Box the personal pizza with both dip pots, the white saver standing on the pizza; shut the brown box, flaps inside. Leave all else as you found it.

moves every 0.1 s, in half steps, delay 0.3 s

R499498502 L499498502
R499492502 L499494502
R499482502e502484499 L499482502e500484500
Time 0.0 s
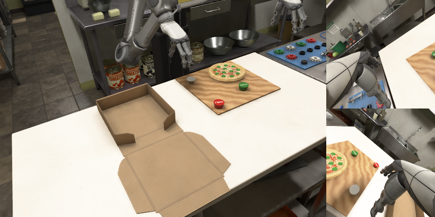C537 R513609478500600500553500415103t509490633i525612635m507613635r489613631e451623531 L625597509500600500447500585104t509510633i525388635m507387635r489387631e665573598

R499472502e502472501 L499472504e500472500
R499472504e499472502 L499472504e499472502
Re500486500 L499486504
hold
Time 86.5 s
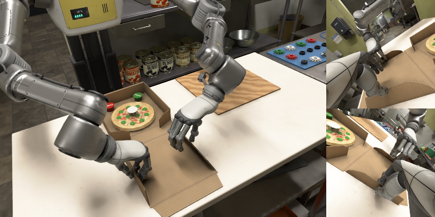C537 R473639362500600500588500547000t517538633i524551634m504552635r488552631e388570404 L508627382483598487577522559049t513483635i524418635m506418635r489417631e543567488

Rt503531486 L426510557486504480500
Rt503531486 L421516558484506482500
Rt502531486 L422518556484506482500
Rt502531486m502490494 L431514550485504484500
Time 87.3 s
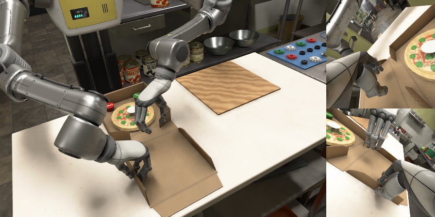C537 R473639362500600500588500547000t517538633i524551634m503552634r488552631e388570404 L483627401512596475583504556048t513481634i524418635m506418635r489417631e549571498

Rt501531486
Rt501531486
Rt501531486
Rt501531486
Rt501531486 L500500500
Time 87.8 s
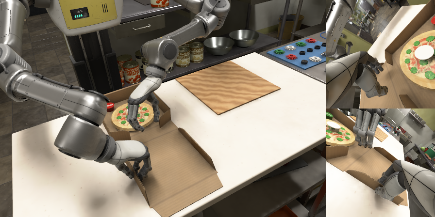C537 R473639362500600500588500547000t517538633i523551634m503552634r488552631e388570404 L481628403514595473583503555048t513481634i524418635m506418635r489417631e548573499

Rt501531486 L502502500
Rt500531486m502489494
Rt500531486
Rt500531486m501490494
Rt500531486i496482490m500491495
Rt500531486m499493496 L498498502t500502501i501495500m500499500
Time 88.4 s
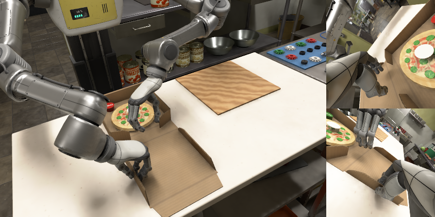C537 R473639362500600500588500547000t517538633i523551635m506552635r488552631e388570404 L481628403514595473583503555048t513481634i524418635m506418635r489417631e548573499

Rt500531486m497494497 Lt497517501i501478497m500487499r500495500
Rt500531486m498493496 Lt495536496i501458488m501466493r500479497
Rt500531486 Lt494547487i500452481m500450483r500458489
Rt500531486m499491495 Lt495540482i499461479m500455480r500451481
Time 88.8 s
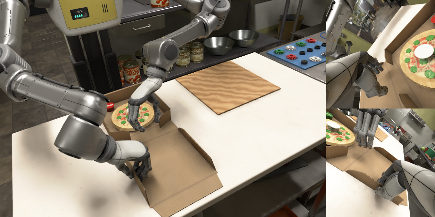C537 R473639362500600500589500546000t517538633i525551634m507552635r488552631e388570404 L481628403514595473583503555050t513483634i525415635m506417635r489417631e548573499

Rt500531486 Lt497525485m500474486
Rt500531486 Lt499510491m500487491
Rt500531486m501490494 Lt500504495r500491493
Rt500531486m502489493 Lt500502497m500497497
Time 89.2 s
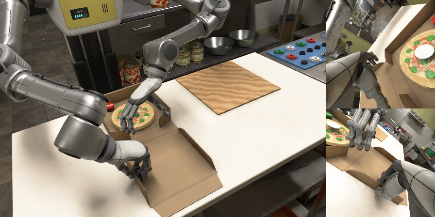C537 R473639362500600500589500546000t517538633i525551634m504552635r488552631e388570404 L481628403514595473583504555104t506535619i525360614m506362616r489366616e548573499

Rt500531486
Rt499531486 L499506504
Rt499531486m501490494 L499516506
Rt499531486m501491494 L496530507
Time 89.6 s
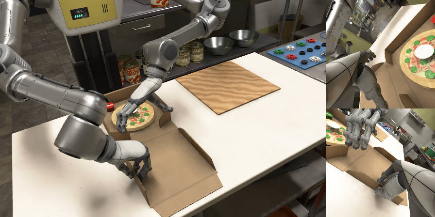C537 R473639362500600500589500547000t517538633i525551634m504551634r488552631e388570404 L481628403514595473583504555104t506539615i525358612m507357612r489357609e548573499

Rt499531486 L496542509
Rt499531486m500491495 L495546511
Rt499531486m497495497 L493544515
Rt499531486 L487530520
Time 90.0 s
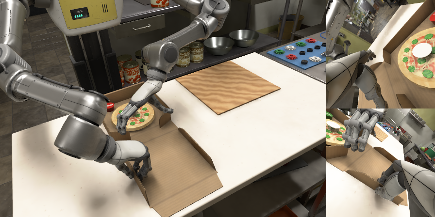C537 R473639362500600500589500546000t517538633i525551634m507551634r488552631e388570404 L480633404514595473583504555104t506539615i525358612m507357612r489357609e547576500

Rt499531486m498494496 L484516527
Rt499531486m499491495 L480506533
Rt499531486 L478502536i501500500
Rt499531486 L476500536i502500500
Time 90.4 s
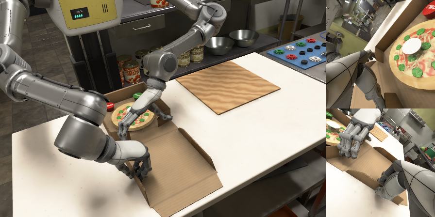C537 R473639362500600500589500546000t517538633i525551634m506552634r488552631e388570404 L479641407514595473583503555104t506539615i524358612m507357612r489357609e545582503

Rt499531486i495482490m501490494 L476500536
Rt499531486m502489493 L475500538t500501499
Rt499531486m501489494 L476498536500500500500t500502498
Rt499531486m501490494 L479498528
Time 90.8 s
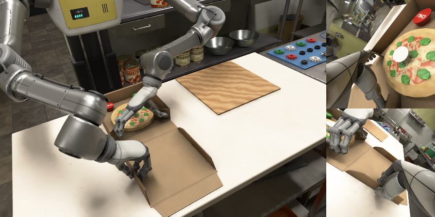C537 R473639362500600500588500547000t517538633i525551634m504552634r488552631e388570404 L475641413514595472584504555104t506538616i524358612m507357612r489357609e545585507

Rt499531486 L482498516t500502498
Rt498531486m499493496 L487498503t500502498i501499500
Rt498531486m500491495 L492496492
Rt498531486 L506492481t500502498
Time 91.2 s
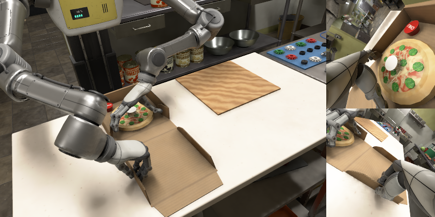C537 R473639362500600500588500547000t517538633i524551634m506552634r488552631e388570404 L470641420514595473583504555104t506539615i525358612m507357612r489357609e545589509

Rt498531486m498493496 L519486469
Rt498531486m497495497 L529474463t500503498i500499499
Rt498531486m498494497 L529460463
Rt498531486m499491495 L525454469i499499499
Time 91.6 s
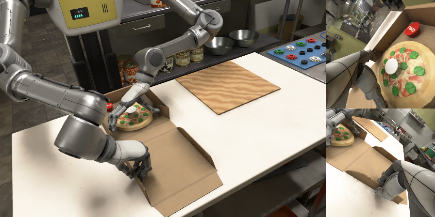C537 R473639362500600500588500547000t517538633i524551634m508551634r488552631e388570404 L470640417514595473584504555104t506539615i526358612m507357612r489357609e544587507

Rt498531486 L517460477t500501499i499500500
Rt498531486 L511474488t500500499
Rt498531486m501490494 Lt500500499
Rt498531486m501489494 Lt500500501
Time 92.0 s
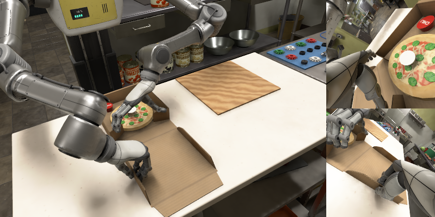C537 R473639362500600500589500547000t517538633i524551634m505552634r488552631e388570404 L476633410514595473584503555104t506539615i525357611m507357612r489357609e547578502

Rt498531486 Lt500501499
Rt498531486m501490494
Rt498531486m499492496 L498498502
Rt498531486m499492495 Li500501501r500501501
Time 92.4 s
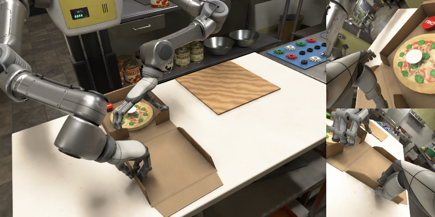C537 R473639362500600500588500547000t517538633i524551634m507552634r488552631e388570404 L477631409514595473584504555104t506539615i525357612m507357612r489357609e547577502

Rt498531486m502489493 L503492495500496500500t500498502i500505505m500504504r500504504
R497498503498500500500t497531486m500490494 L507484485502488502500t501494504i500508507m500507507r500508507
R497496503496500499500t497531486m501489493 L515470471503474505500t501492508i500510509m500510510r500510509
R497494503494502499500t497531486m501490494 L522456456502462509500t501489509i500511509m500511509r500511510
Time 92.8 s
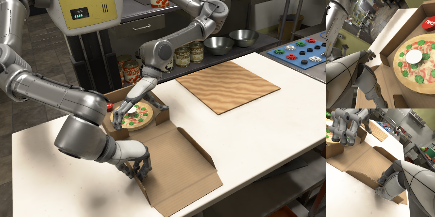C537 R473639362500600500588500547000t517538633i524551634m505552634r488552631e388570404 L477631409514595473583504555104t506539615i525358612m507357612r489357609e547577502

R497490505495502497500t497531486m499492496 L529446443502452511500t501489508i500511509m500512509r500511509
R497490505495500497500t497531486m498494497 L534440438504446511500t501489505i500512508m500512508r500511508
R497490505493500496500t497531486 L535436436504444511500t501491504i500512508m500511508r500512507
R499490506493502496500t497531486m500491495e484496497 L537436435504444511500i500512507m500511507r500511507
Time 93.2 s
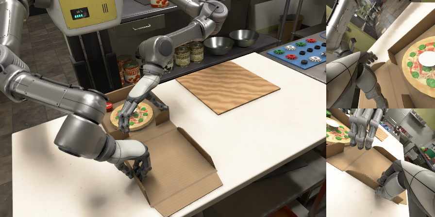C537 R473638362501600497589500546000t516538633i524550634m507551634r488552631e385571404 L482622400514597479566507575104t507528624i525371624m506371624r489371621e545578498

R496486507491502494500t497531486m500490494 L535440434504444511500t501496501i500510506m500511506r500511505
R494482509486500491500t497531486m500491495 L538442433504444511500t500496501i500510504m500512503r500511503e464476443
R490476516474500486500t497531486m498494496 L538450433502444511500t501494504i500511502m500512502r500511501e462474442
R487468524465500482500t497531486m498495497 L537458435502444509500t501493504i500510500m500511500r500510500
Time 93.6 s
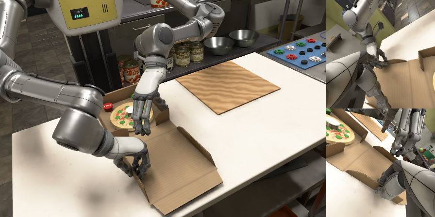C537 R473637363503600493589500546000t516538633i524550634m507552634r488552631e379571403 L489611388513598487536508593104t508518629i525384633m506383633r489383629e539576489

R483462531458500476500t497531486m498494497 L537464435504444509500t501491503i500509499m500510500r500510500
R482458535455500473500t497531486m499492496 L538466433504442511500t501490502i500509500m500510500r500510500
R484460535457500474500t497531486 L537472435502446511500t502489501i500510500m500511500r500511500
R487464532460500477500t497531486 L536482440502452509500t502490500m500505500r500506500
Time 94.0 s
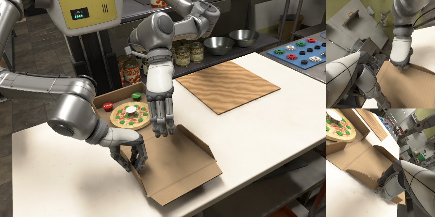C537 R471630365516594469589500546000t517538633i524550634m507552634r488553632e362572403 L497601372507600496490505599096t509511633i525398635m506399635r489398631e531571478

R490474525467500482500t497531486i496483491m498493496 L532504450501462506500t502490500i500505500m500505500r500505500
R494482517478500487500t497531486r501495498 L526530459500476502500t502490500i500503500
R498490508487500493500t497531486 L518548475500488500500t501495500
Rt497531486m498492495 L510552490t501495500
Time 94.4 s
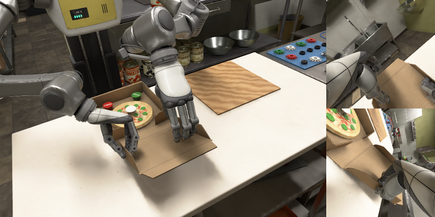C537 R468622370529578445589499546000t516538633i524550634m508552635r488552632e348580409 L504598359500600500457500590073t511497634i525408635m506408635r489408631e519565467

R500498502t497531486 L500546508t500497500i500502500m500501500
Rt497531486 L490534525t500489500i500507500m500504500
Rt497531486m499491494 L485520529t500498500i500500501m501500500e511520515
Rt497531486 L488510524i500498500m500499500
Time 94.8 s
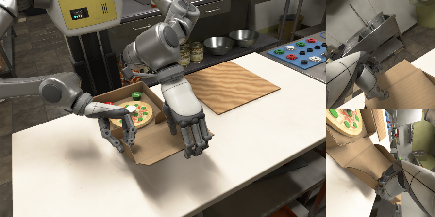C537 R468621371532575442589498546000t517538633i524550634m507552635r489552632e346583410 L506608355500600501452499588064t512490634i525410635m506410635r489410631e514568465

Rt497531486 L494504517
Rt497531486m497493495
R502498502t497531486
Rt497531486m498492495
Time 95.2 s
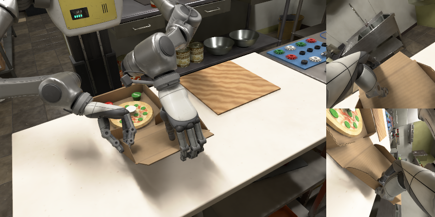C537 R468621371532575441589498546000t516538633i524550634m508552635r489552632e346583410 L504612360500600500452500588060t512487634i525411636m507411635r489410631e517571468

Rt497531486m499490494
Rt497531486
Rt497531486m498491495
Rt497531486m500490494 L501498504
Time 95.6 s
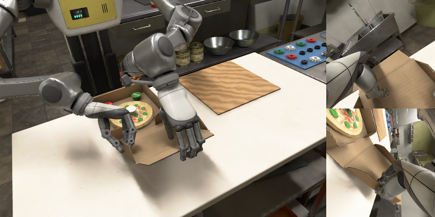C537 R468621371532575442589498546000t517538633i524550634m507552634r489552632e346583410 L504612360500600500452500588061t512488634i525410635m506410635r489410631e517571468

Rt497531486
Rt497531486m501489493
Rt497531486
Rt497531486
